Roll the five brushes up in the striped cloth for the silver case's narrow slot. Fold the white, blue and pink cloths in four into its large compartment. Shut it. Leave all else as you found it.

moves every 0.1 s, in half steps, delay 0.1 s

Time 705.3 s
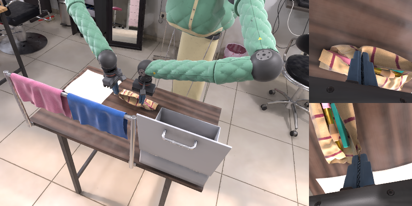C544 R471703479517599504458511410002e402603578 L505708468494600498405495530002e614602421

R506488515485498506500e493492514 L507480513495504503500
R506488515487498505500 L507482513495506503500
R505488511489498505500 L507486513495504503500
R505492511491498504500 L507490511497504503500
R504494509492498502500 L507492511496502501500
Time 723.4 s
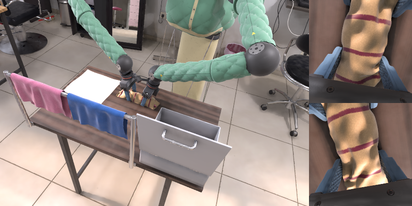C544 R491721493521597492460501408064e403615583 L510721484479597508540501592066e608596421

R500498502500500500497 L502496501500500500497
hold
R500496500500500500497 L500498502500500500497
hold
R502498501500500500497 L500498502500500500497
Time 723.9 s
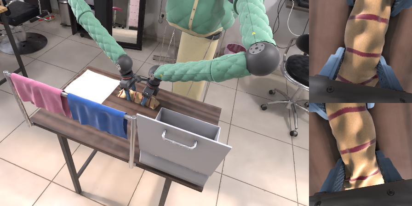C544 R491721493521597492460501408055e403616583 L510721484479597508540501592057e608596421

hold
R502498501500500500497 L502498501500500500497
hold
R500498502500500500497 L502498501500500500497
hold
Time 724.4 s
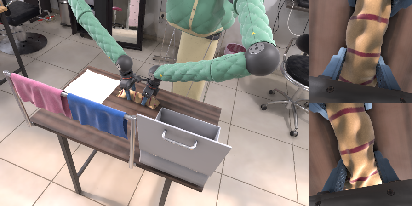C544 R491721492521597492460501408049e403616583 L510721484479597508540501592051e608596421

R500498502500500500497 L501498504500500500497
hold
R500496502500500500497 L500496502498500500497
hold
R502498501500500500497 L502498501500500500497
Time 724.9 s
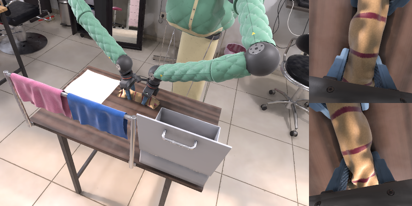C544 R491721493521597492460501408041e403616583 L510721484479597508540501592042e608597421

R502498501
hold
L500498502500500500497
hold
hold
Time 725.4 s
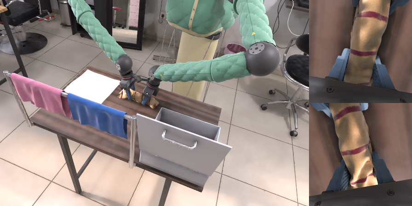C544 R491721493521597492460501408039e403616583 L510721484479597508540501592038e608597421

hold
hold
hold
hold
hold
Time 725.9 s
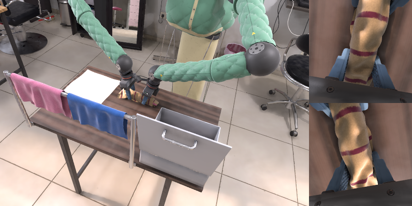C544 R491721493521597492460501408039e403616583 L510721484479597508540501592038e608596421

hold
hold
hold
L502498501500500500496
L502498501500500500509
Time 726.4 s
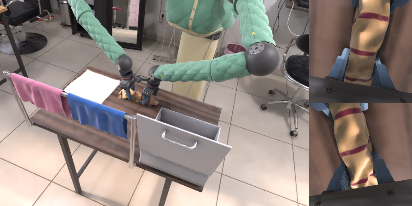C544 R491721493521597492460501408039e403616583 L510721484479597508540501592039e608596421

hold
hold
hold
hold
L500498502
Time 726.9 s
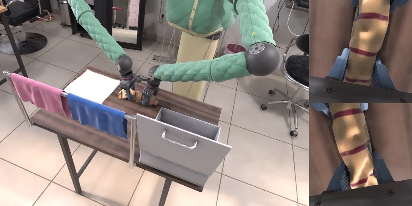C544 R491721493521597492460501408039e403616583 L511721484479597508540501592039e608596421

hold
hold
hold
hold
hold
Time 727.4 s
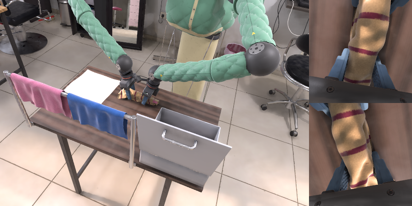C544 R491721493521597492460501408039e403616583 L510721484479597508540501592039e608596421

hold
hold
hold
hold
hold
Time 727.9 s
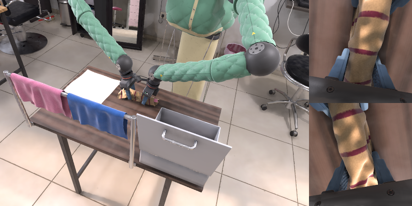C544 R491721493521597492460501408039e403616583 L510721484479597508540501592039e608596421

hold
hold
hold
hold
hold
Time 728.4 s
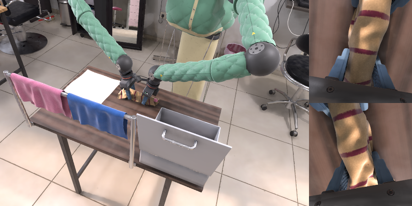C544 R491721493522597492460501408039e403616583 L510721484479597508540501592039e608597421

hold
hold
hold
hold
hold
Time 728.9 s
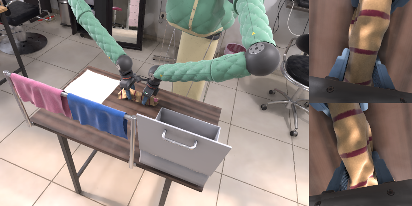C544 R491721493522597492460501408039e403616583 L510721484479597508540501592039e608597421

hold
hold
hold
hold
hold
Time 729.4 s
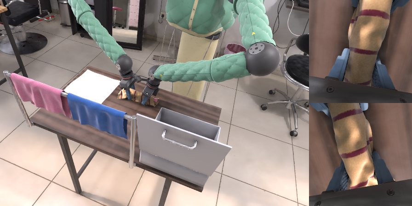C544 R491721493521597492460501408039e403616583 L510721484479597508540501592039e608596421

hold
hold
R502498501498500500497 L500498502500500500497
R502498501498500500509 L500498502500500500509
hold
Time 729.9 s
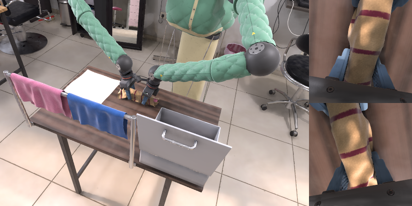C544 R491721493521597492460501408038e403616583 L510721484479597508540501592038e608597421

R500498502500500500497 L502496501500500500497
hold
R500496502
R502494501 L500496502500500500497
R502492501 L500494502
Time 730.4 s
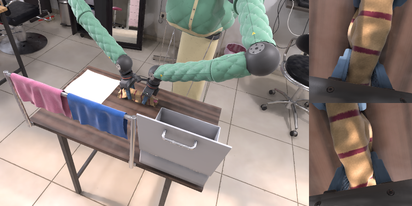C544 R491721493521597492460501408035e403616584 L510721484479597508540501592033e608596421

R502490501 L500490502
R500488502500500500497 L502488501498500500496
R500486502500500500496 L502488501498500500509
R500488502 L502488501500500500497
R500488500 L500488502500500500496
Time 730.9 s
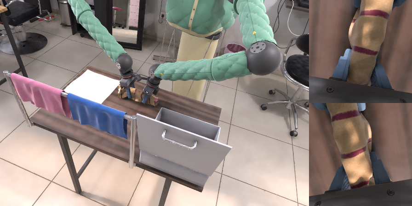C544 R491719493521597491460501409033e403615584 L510719484479597507540502592032e608595420

R500488502 L500488502500500500509
R500488502500500500496 L502490501
R500490502500500502509 L502490501500502500497
R500492502 L503492503500500500509
R502492501500498500500
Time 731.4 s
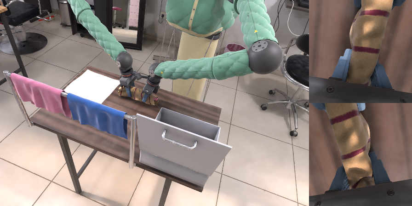C544 R491717493521597491459501409033e402614584 L510717484479597507540502592032e609594420

L500496502
hold
R500498502
hold
hold
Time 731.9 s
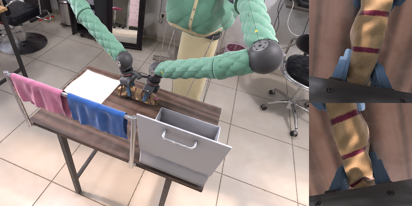C544 R491716492521597491460501409033e402613584 L511716484479597507540502592032e609594420

hold
hold
hold
hold
hold
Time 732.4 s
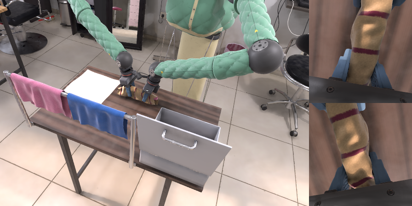C544 R491716493521597492460501408033e402613584 L510716484479597507540502592032e609594420

hold
hold
hold
hold
hold
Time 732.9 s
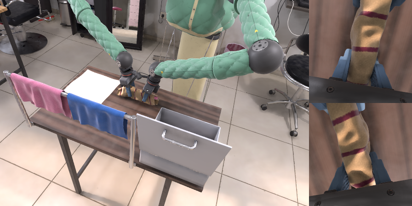C544 R491716492521597492460501408034e402613584 L510716484479597508540502592032e609594420

R502498501500500500497 L502498501500500500497
L502498501500500500509
L502498501500500500497
R500498502500500500497
hold
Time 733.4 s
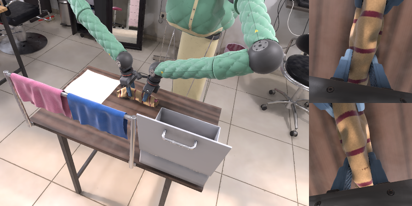C544 R491716492521597492460501408029e402613584 L511716484479597508540502592029e609594420

R500496502500500500497 L500496502500500500497
Le488494501
R500498502500500500497 L500498502500500500497
hold
R502498501500500500497 L500498502500500500497
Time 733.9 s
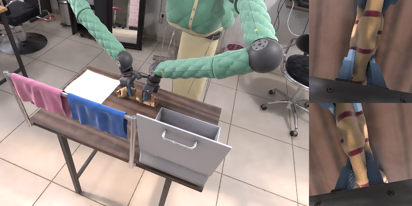C544 R491716492521597492460501408020e402613584 L511716484479597508540501592021e608593420

hold
hold
R500498502500500500496
R500498502500500500509
hold
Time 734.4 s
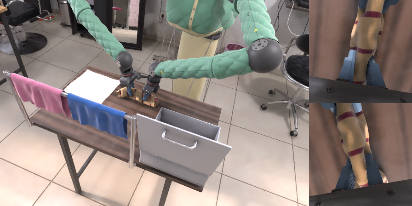C544 R491716493521597492460501408019e402613584 L510716484479597508540501592019e608593420

hold
hold
hold
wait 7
R502494501 L503496503
R502492501 L503492503
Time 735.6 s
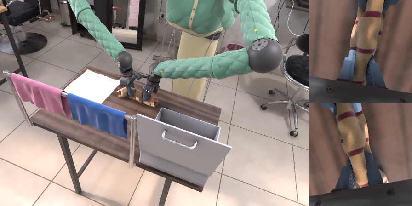C544 R491716493521597492460501408019e402613584 L510716484479597508540501592019e608593420

R500490502 L502490501
R500488502 L500488502
R500488502 L500486502
R500486502e501492489 L500486502
R502486500 L502488501
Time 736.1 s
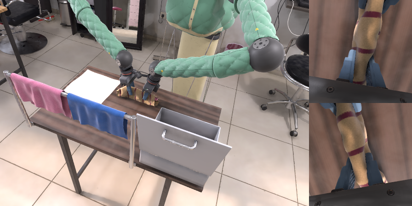C544 R491714493521597492460501408019e402612584 L510714484479597508540501592019e609591420

R502486500 L502488501
R500488502 L502486501
R500488502 L501486504
R500488502 L501488504
R500488502 L500490502
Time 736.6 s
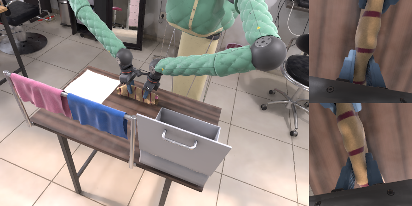C544 R491711493521597492460501408019e401610584 L510711484479597508540501592019e610590420

R502492501 L502492501
R502494501 L502492501
hold
hold
hold
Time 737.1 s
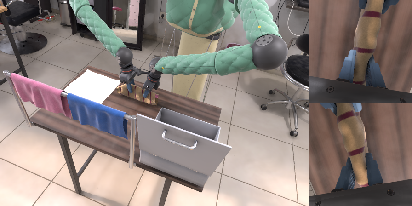C544 R491710493521597492460501408019e401609584 L510710484479597508540501592019e610589420

R500494502 L501494504
R500490502 L501490504
R502486501 L502486501
R502484501 L502484501
R500482500 L500482502
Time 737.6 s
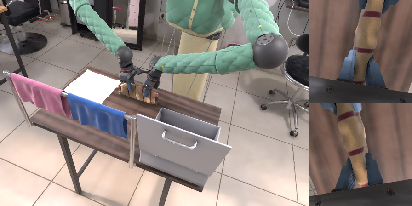C544 R491708493522597492460501408019e401609585 L511708484479597508540501592019e610588420

R500482500 L500482502
R500482502 L500482502e492484500
R502484501 L502482501500502500500
R502484501 L502484501
R502486501 L503486503
